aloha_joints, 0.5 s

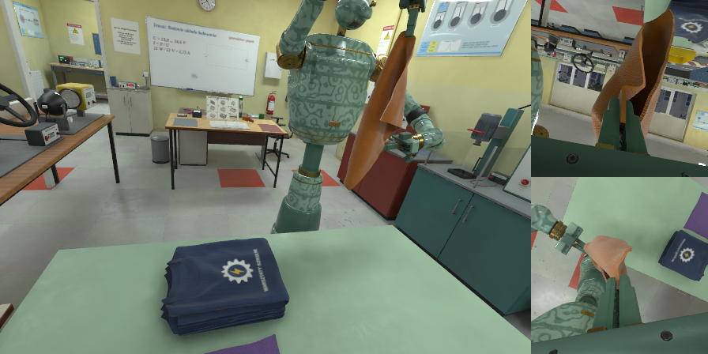R joints 130 5 -90 71 -107 126 -15, 414 10 1617, 17 1 -98, 62 -78 10, 3. L joints 34 42 -53 90 -75 77 69, 375 87 1229, -20 -94 -27, 98 -21 -1, 3. Torso joints 649. Base. Camera 1136 -639 1459, -86 29 -41, 26 96 13
[0.595, 0.729, -0.920, 1.562, -1.303, 1.344, 1.207, 0.03, 2.265, 0.091, -1.580, 1.231, -1.869, 2.202, -0.265, 0.02, 0.649, 0.000, 0.000, 0.000]

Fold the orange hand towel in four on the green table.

[0.621, 0.857, -0.879, 1.753, -1.395, 1.291, 1.436, 0.00, 2.244, 0.173, -1.555, 1.339, -1.898, 2.220, 0.097, 0.00, 0.649, 0.000, 0.000, 0.000]
